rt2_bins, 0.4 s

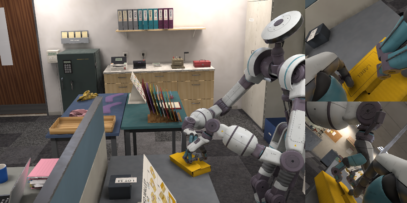R 621 16 870, 31 61 -73, 7 75 66, 16, tips 21 33 152, 23 84 155, 9 54 93. L 626 119 845, -9 0 -100, -99 -5 9, 28, tips 25 -25 133, 24 -93 135, 9 -54 93. Base. Camera 1187 1667 1714, -19 -94 -28, -98 20 -3

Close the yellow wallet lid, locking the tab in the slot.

0 128 128 128 128 128 128 153 128 128 128 128 128 128 128 128 128 124 127 123 128 128 128 195 128 128 128 128 128 128 128 128 128 128 128 128
